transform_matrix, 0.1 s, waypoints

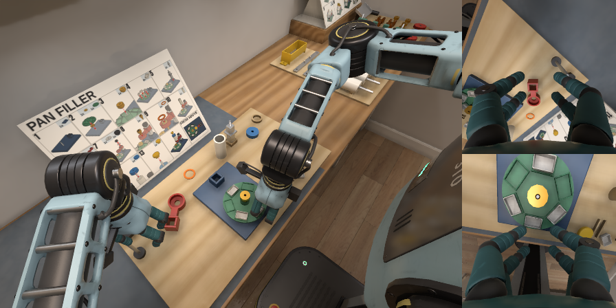R 310 30 77, 4 0 -100, 20 -98 1, 34, tips 19 -26 131, 19 24 131, -19 23 131, -19 -23 131. L 459 276 135, -1 0 -100, 78 62 -1, 43, tips 18 30 131, 19 -29 131, -19 -29 131, -19 29 131. Base. Camera 204 262 608, 43 -43 -79, -74 -67 -3
right matrix: 0.978 0.205 0.040 0.310 0.205 -0.979 0.000 0.030 0.039 0.008 -0.999 0.077; gripper: 0.034; thumb: 0.019 -0.026 0.131; index: 0.019 0.024 0.131; middle: -0.019 0.023 0.131; ring: -0.019 -0.023 0.131
left matrix: -0.625 0.781 -0.007 0.459 0.781 0.625 -0.002 0.276 0.003 -0.007 -1.000 0.135; gripper: 0.043; thumb: 0.018 0.030 0.131; index: 0.019 -0.029 0.131; middle: -0.019 -0.029 0.131; ring: -0.019 0.029 0.131
base: 0.000 0.000 0.000

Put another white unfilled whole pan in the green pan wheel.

right matrix: 0.699 0.712 0.065 0.313 0.715 -0.698 -0.039 -0.024 0.018 0.074 -0.997 0.081; thumb: 0.019 -0.026 0.132; index: 0.019 0.025 0.131; middle: -0.019 0.025 0.131; ring: -0.019 -0.025 0.131
left matrix: -0.625 0.781 -0.007 0.459 0.781 0.625 -0.001 0.275 0.004 -0.006 -1.000 0.135; index: 0.019 -0.030 0.131
